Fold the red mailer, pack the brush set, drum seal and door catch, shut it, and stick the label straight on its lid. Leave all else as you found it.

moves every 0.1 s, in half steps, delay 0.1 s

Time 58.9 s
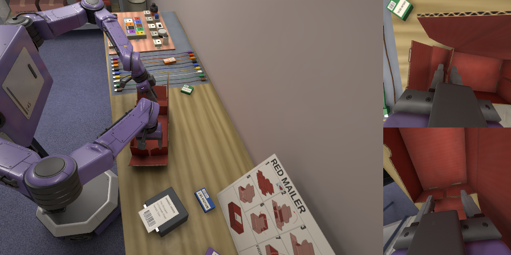C552 R477693367501600501600499507066e439617294 L474682431538593496505493400020e402619498

L475456601462498499500
L479476604455498500494
L488508599449500501500
L497536591445500502497
L505562562447500502500
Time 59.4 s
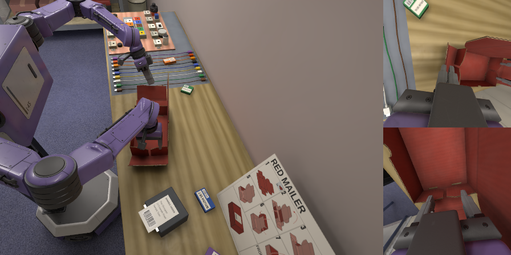C552 R477693367501600500600499507066e439617294 L470678450538587467506462407000e378622511

L508578524453500500500
L510594481460500499500e498546498
L508598455464500497500
L506576456
L505544472486500499500
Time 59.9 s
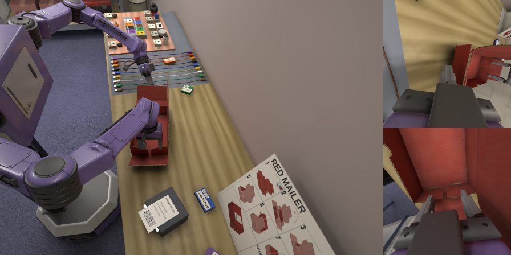C552 R477693367501600500600499507066e439617294 L471695449538573444505437422000e377631512

hold
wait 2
L502500498
hold
L503500494500500500512
L503496472496498497500
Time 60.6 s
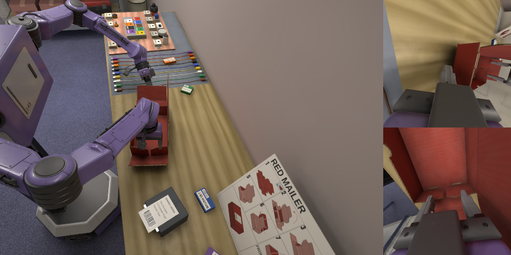C552 R477693367501600500600499507066e439617294 L471697448538572442505436424000e377632511

L506490448491494492525
L511488439482490487500
L519490442477484482518
L525486444481482482500
L527478440489484484512
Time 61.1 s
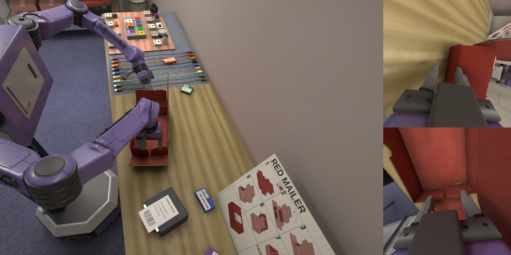C552 R477693367501600500600499507066e439617294 L472695438547563438504428430048e378633511

L527472432500490490500
L525468429507496495500e548482482
L518474434514498499500
L513484441520500502500
L508494455530500502500
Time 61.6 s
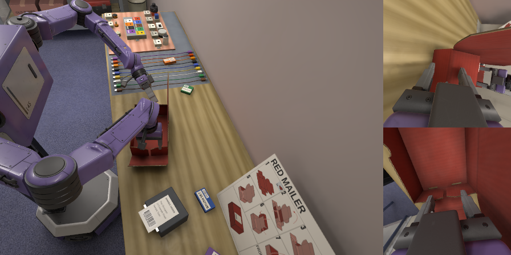C552 R477693367501600500600499507066e439617294 L476689426554561442504429429059e387629508

L506502469540500503500
L505508483548498503500
L506512491552498504500
L505516495554498504500
L505518497554500504496e557484458
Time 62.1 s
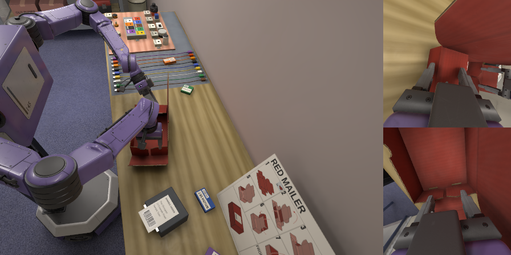C552 R477693367501600500600499507065e439617294 L477690420553576462505452412060e397625502

L504524499554500504500
L504528501554500504496
L504534503552500504500
L503538507549500501497
L502540513538500501500
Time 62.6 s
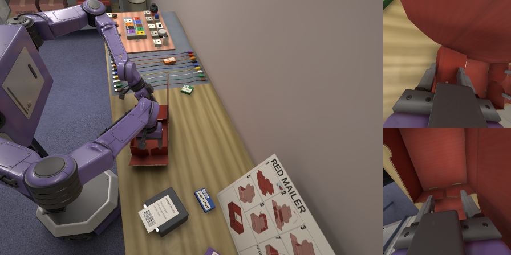C552 R477693367501600501600499507065e439617294 L477694420551585492506487401050e408622491

L503542519526500501494
L502542523516500501500e508516489
L502542523510500500490e500518500
L500538520508500499500e497518504
L501532518507500497487
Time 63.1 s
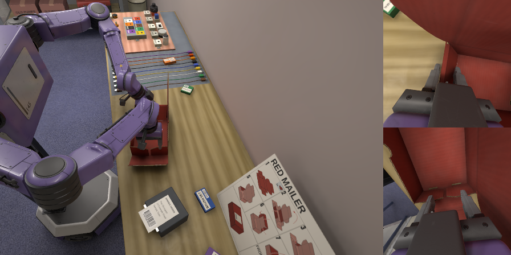C552 R477693367501600501600499507065e439617294 L477702423552585506506503400035e411624488

L502536513
L503546517
L503550517
L503548517508498503491
R500520498
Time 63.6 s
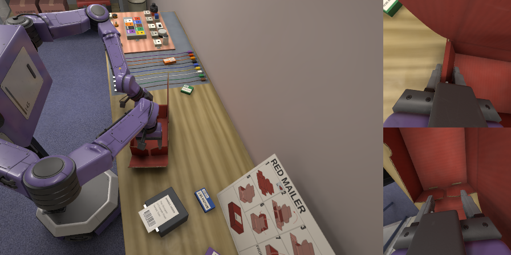C552 R476693367501600501600499507066e439617295 L477704423555584504505501400029e410626489

L503536519
hold
hold
L503514519509498506507
L503498519
hold
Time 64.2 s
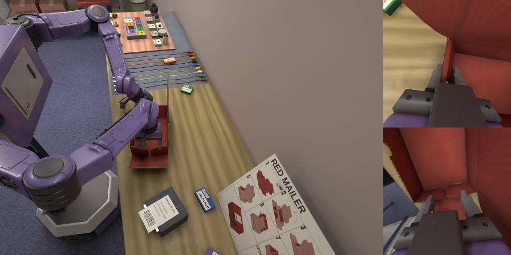C552 R476693367501600501600499507066e439617294 L477705423555584505506502400030e411626489

L503498515506498503490
L504502509504498503472
hold
hold
L504506503
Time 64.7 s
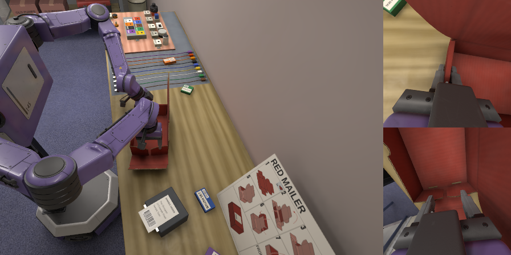C552 R477693367501600500600499507065e439617294 L477704425553584506506503400016e410625489

hold
hold
L504514501504500501505
L504524501
L504534501e506520491
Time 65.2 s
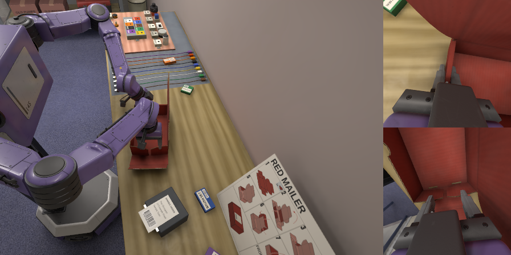C552 R477693367501600500600499507065e439617295 L477704425553584506506503400015e410625489

L504542501e506522491
L502542500504500503505e506522491
hold
L504534499
hold
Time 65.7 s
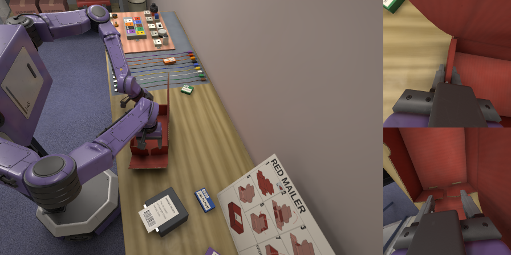C552 R476693367501600501600499507065e439617295 L476706425552585507507504400016e411626488

hold
L506532499503500496510
hold
hold
hold
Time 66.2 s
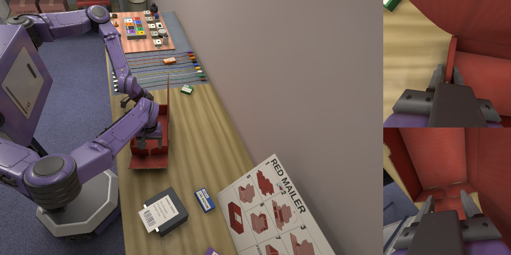C552 R476693367501600501600499507065e439617295 L476707425551586506506504400026e411626488

hold
L508528499503500494495
hold
hold
L508528499503498492497
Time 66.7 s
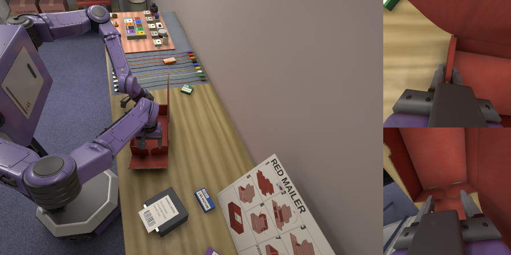C552 R476693367501600501600499507065e439617295 L476707425550586506505504400021e411626488

hold
hold
hold
R501486496 L508522499503498494482
R499454494499504504500 L508516499
R502428490504518501500
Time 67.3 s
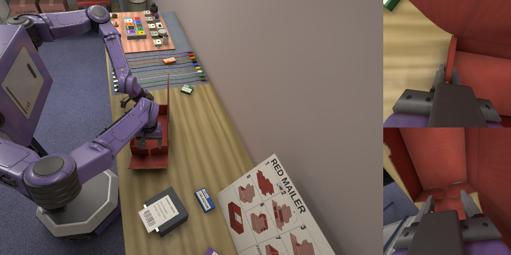C552 R476692367500600500600500507066e439616294 L476707425550586506506504400015e411626488

R505420483510536500500e477464459
R503442470519562497500 L506516501
R504466458525582496500
R503486452531596496500
R503492450533602496460e441506412
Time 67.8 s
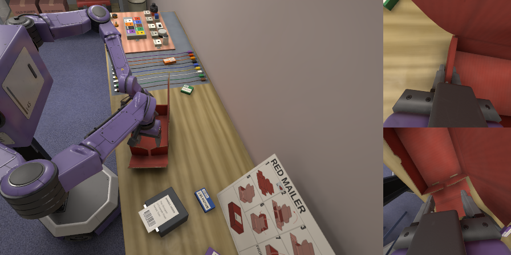C552 R476680362504599510596499471066e432610282 L476707425550586506506503400015e411626489

R504494448533604496460
R504494448533604496460
R506494446533604496465
R506494444533604496500
R507498440533600498500e430522438
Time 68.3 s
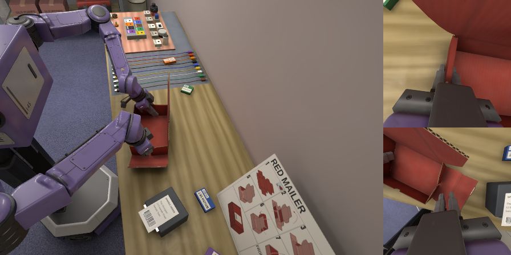C552 R476678351521595525553510416000e419611267 L476707425550586506506503400014e411626489

R508506432536592501500
R512524423544564506500
R513544419553534512500
R513566441555510510500
R511580476553502508500
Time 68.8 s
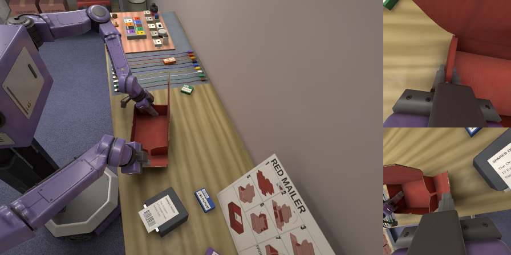C552 R477681337532586538507538408000e402620255 L476707425550586506506503400014e411626489

R508594524546500504500
R504598556540502503500
R500574553526502501500
R500544533
hold
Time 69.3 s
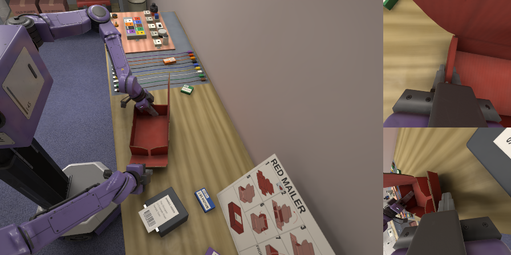C552 R478698342530573561505563423000e405624256 L476707425550587506506503400014e411626489

hold
hold
hold
R500490535504502499512
R499480563511504496530
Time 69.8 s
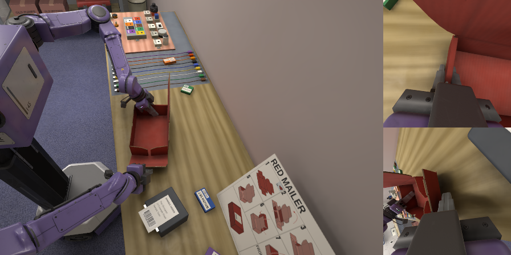C552 R478698343531572562504564424008e406624257 L476707425550587506506503400014e411626489

R505480574520510490500
R512486565527516485518e514512511
R516486558523516486500e513520508
R515480560515514486512e516524511
R516472566504510491500
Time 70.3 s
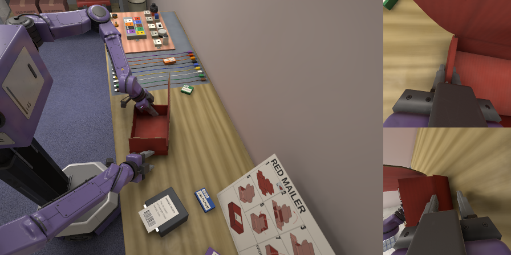C552 R479694357542560568504574433060e410626259 L476707425550587506506503400014e411626489

R518468570495506493500
R514472566489504496500
R509478561482502497500
R505490548472502497500
R504500535462500497500
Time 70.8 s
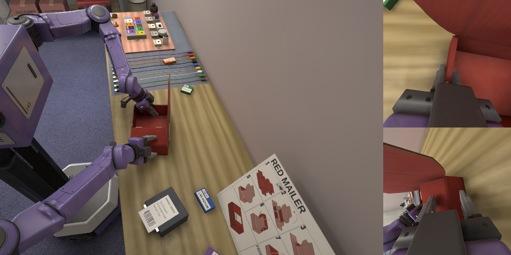C552 R480689369546564562505568427060e418627265 L476707425550587506506503400014e411626489

R502506523454500498500
R502510513449500499500
R503516507447500498500
R503520505445500498496
R504524503445500498500
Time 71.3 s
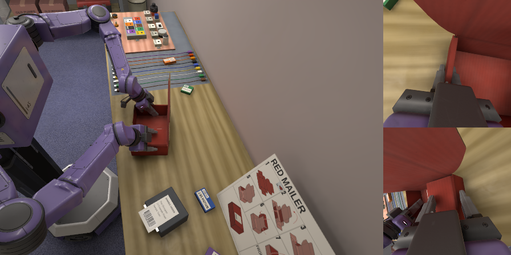C552 R480690373548579538506540409060e429623276 L476707425550587506506503400014e411626488

R504526501445500498493e550482572
R503532496448500496500
R503540494450500495496
R502542488460500495500
R503542482470500497494
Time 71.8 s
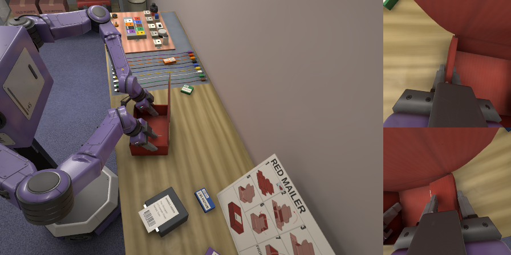C552 R480696372551586509507506400050e438620290 L476707425550587506506503400014e411626489

R504542478482500499500
R504544476488500500491
R504540478492500499500
R506534481492500497487
R505532487
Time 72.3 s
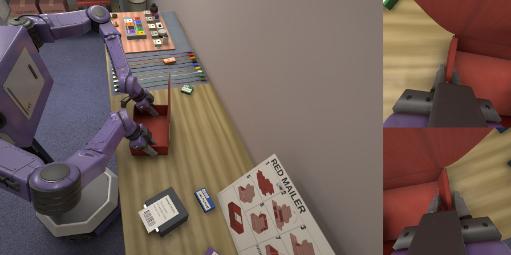C552 R480702369553585501507497400029e439622293 L476707425550587506506503400014e411626488

R505546483e501524504 Le503510494
R505550483e502528509
R505548483493502503492
hold
hold
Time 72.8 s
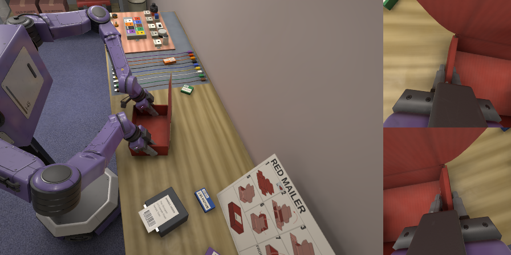C552 R480705370554584503507499400029e438624292 L476707425550586506506503400014e411627488

hold
R506512481489502504497
R506494481
hold
R508494487494502501490
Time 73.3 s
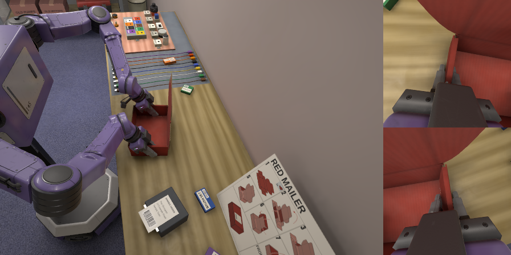C552 R480705368553585501507497400028e438623292 L476707424550586506506503400014e411627488

R507498493496502499472
hold
hold
R504502501
R504502503
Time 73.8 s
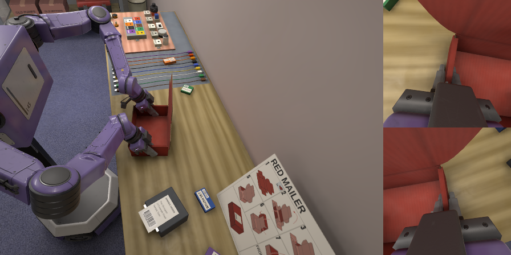C552 R480704367553585501507497400014e438623292 L477707424550586506506503400014e411627488

hold
hold
R504512501496500501505 L505516505505500495505
R504522501
R504534501
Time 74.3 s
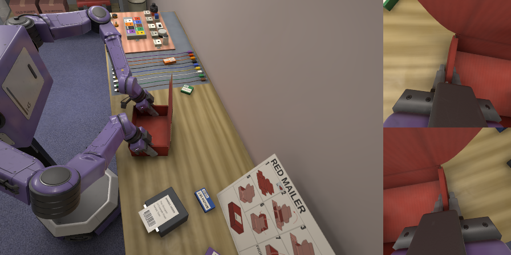C552 R480705367553585501507496400014e438623292 L477707425550586507506504400014e411627488

R504542501
R502542500496502501505
R502536500
hold
L505514505503500494519
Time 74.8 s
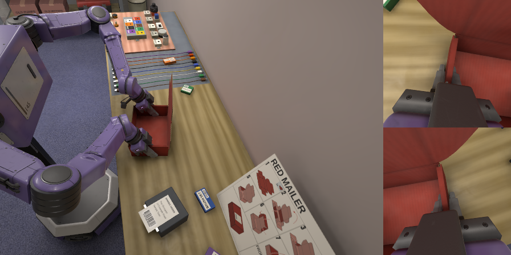C552 R480707367552586501507497400015e439624293 L477707425550586507506504400015e411627488

L505508507
R504530501497500495510 L504502509
R506530501497500495503 L502490509
R506528501497500495495 L503482507
L505482505
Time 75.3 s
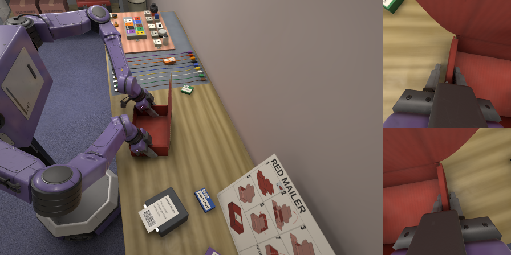C552 R480707367550586500507496400020e439624293 L476705426551585508507505400033e411626489

R506528501497502493500
hold
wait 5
L506506503
hold
hold
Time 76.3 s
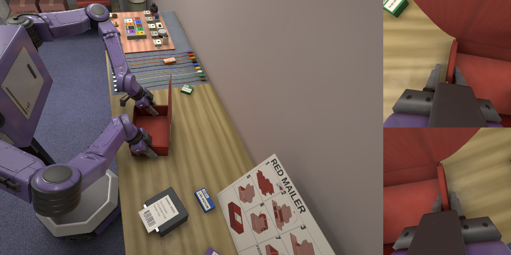C552 R480707367550586501508496400020e439623293 L476703426553585508506505400033e410625489

hold
R507502497497502493514e500506500 L506504499
R507472495 L507496497500502500500
R507430495 L505462495
R507388497e488452477 L503420496
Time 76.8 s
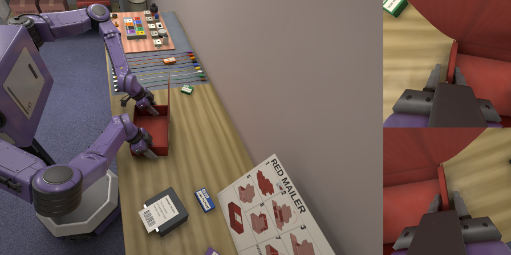C552 R481704367551586499507495400034e438622292 L478703426552585508506505400033e410624489

R499366494 L496388499
R495370485500504498537 L491380504500500502500e481444517
R495404452504518503500 L480396521502510511500e466452532
R493444417506534509500 L468422541504520521500e451466546
R489480384510548514500 L447450565506532532500e435478557
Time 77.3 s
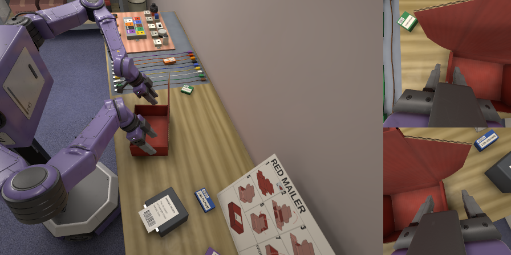C552 R481681360551586497499497400071e433611284 L475682428549587506501506400033e405614494

R486500365511554516500 L430470583507540540500e424490561
R491510362511558516500 L417482595508544544500e418496560
R506512367511560518500 L414486600508546546500e416500556
R539512389513560519500 L414488604509548549500e425502545
R575510412513560519500 L418490601508546546500
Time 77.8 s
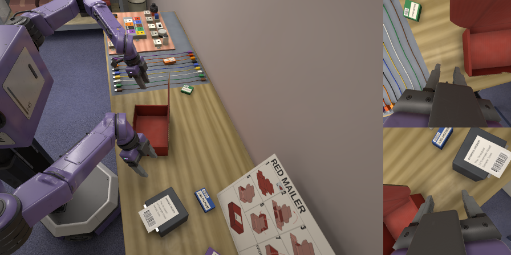C552 R481682334537592487461503408071e422613269 L460676446524597500470508405033e389613506

R606506432513558517500 L440494572506534534500
R622504445511558516500e544500549
R629502451511558516500e557504567 L487502516
R629504453511558516500e562512581 L497502506501502504500
R628504455511556516500e564518595
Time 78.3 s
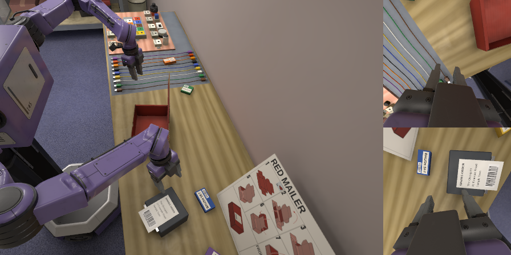C552 R504683322519597483427502432071e430613279 L452675455509600500455505411033e383613509

R622502457512554514500e562526607
R589502472508540510500
R550502485
R519500495
hold
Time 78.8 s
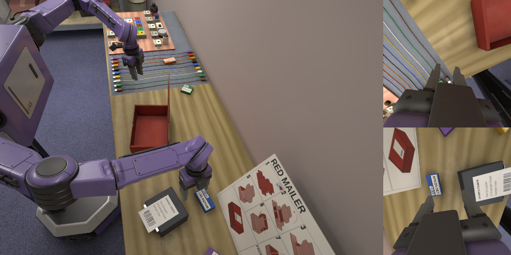C552 R521683317507599485412499453071e439617295 L452676456509600500455504411033e383613509

hold
hold
hold
L500500500
R498500500 L496498499
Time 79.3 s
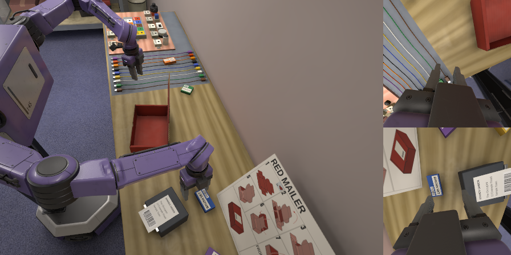C552 R521683316508598484412500452071e439617295 L452676456509600500455504411033e383613509

R496498499
L496498499
L498498500
hold
hold
B503500500
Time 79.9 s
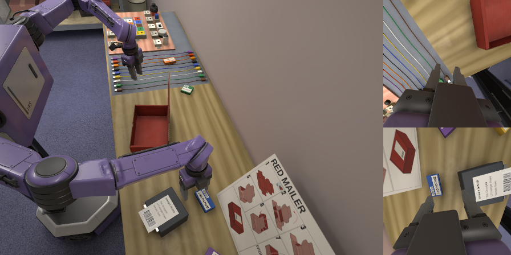C552 R521683316508598484412500452071e439616294 L451675456509600500455504411033e383613509

B514500500
B527500500
B534500500
B528500500
hold
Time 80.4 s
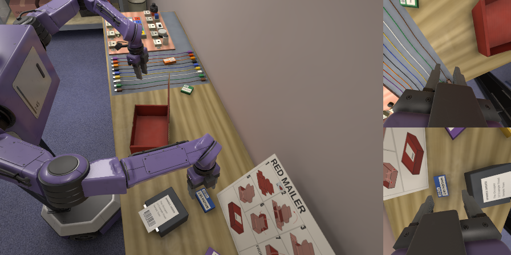C552 R532683318508598484412500452071e451616296 L462675457509600500455504411033e394613511

hold
hold
hold
hold
hold
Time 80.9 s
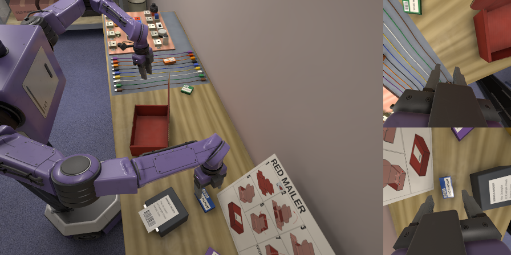C552 R531681318509598485412501453071e451616296 L462674457510600501455505411033e395613511

hold
hold
hold
hold
hold
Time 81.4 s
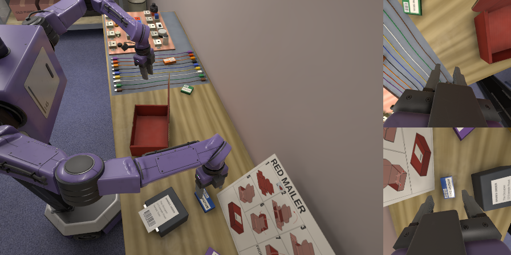C552 R533683318508598485412500452071e451616296 L463675457509600501455504411033e395613511

hold
R504532501509500506500
R500560500517500509500
R498584498524502513500
R500588498526502513500
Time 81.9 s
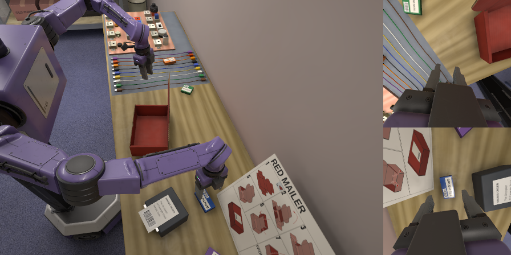C552 R533688318505599490412499452071e452621298 L464675457509600500455504411033e395613511

R502566498
R500536500511500504500
hold
hold
R498500500
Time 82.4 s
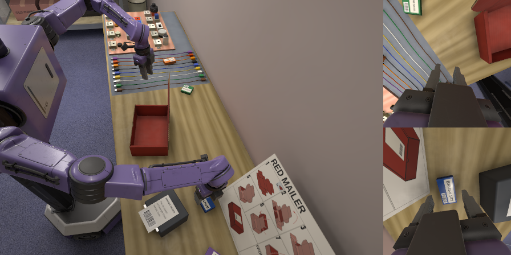C552 R533698318500600500412500453071e453626300 L464675457509600500455504411033e395613511

hold
R502514500500500500496
R500534500
R498550500498498500496
R498556500
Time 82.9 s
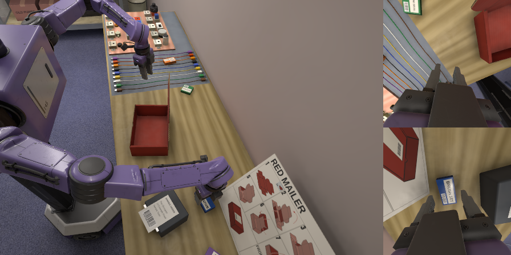C552 R533701318500600500412500453062e453628301 L464675457509600500455504411033e395613511

R500548500500500500497
R500534500500500500500
R500518500
R500508500
hold
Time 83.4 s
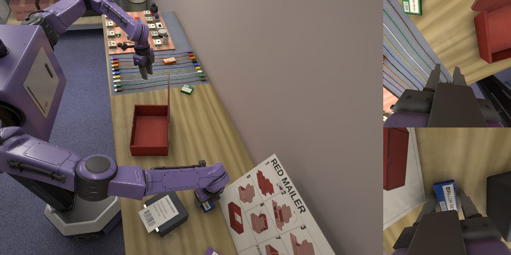C552 R533709318500600500412500452060e454631304 L464675457509600500455504411033e395613511

hold
R500500500500500500496
hold
R500500500500500500496
hold
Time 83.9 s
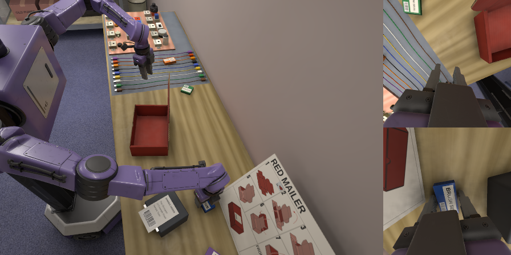C552 R533709318500600500412500452051e454631304 L464675457509600500455504411033e395613511

R500500500500500500496
hold
R500500500500500500496
hold
R500500500500500500496
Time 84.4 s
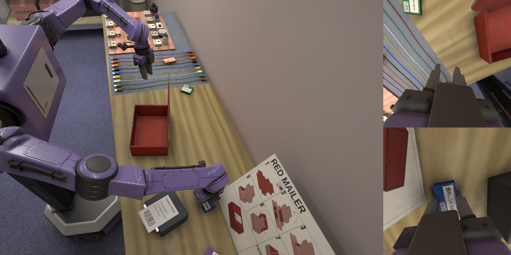C552 R533709318500600500412500452044e454632304 L464675457509600500455504411033e395613511

hold
R500500500500500500496
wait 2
R500452500e496480479
R500406500e494454466
R498366500e490436455
R486364499e484434452
R457390500500492500500
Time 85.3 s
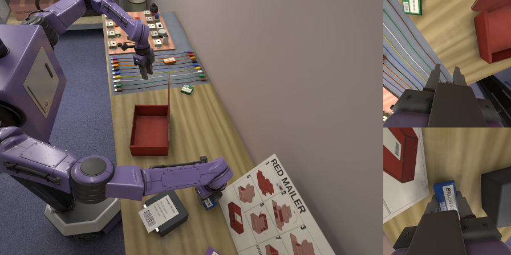C552 R533695318500600500412500452044e452623298 L464675457509600500455504411033e395613511

R425424500500484502500
R389458498500476502500
R364480497502470502500e422478382
R350494499502468502500e417494389
R347498500502468502500
